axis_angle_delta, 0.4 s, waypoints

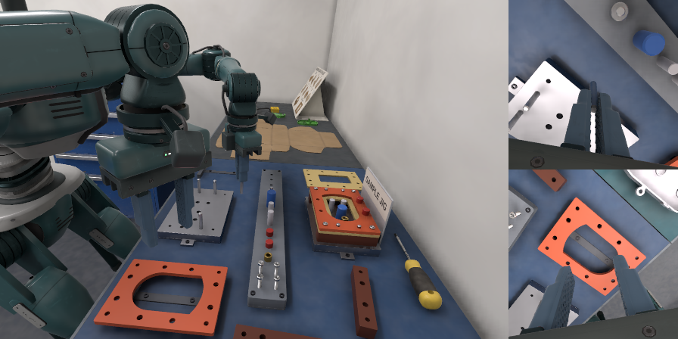R 402 -285 987, 0 0 -100, -61 -80 0, 40. L 462 33 903, 1 1 -100, 50 -87 0, 7. Base. Camera 522 -551 1202, -5 90 -43, 100 7 4

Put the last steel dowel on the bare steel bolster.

right position: 0.0 0.0 0.1; rotation: 0.43 -0.88 -0.19 0.1
left position: -8.9 -8.3 -0.8; rotation: -0.69 0.72 -0.04 0.3; gripper: 0.0
base: 0.0 0.0 0.0
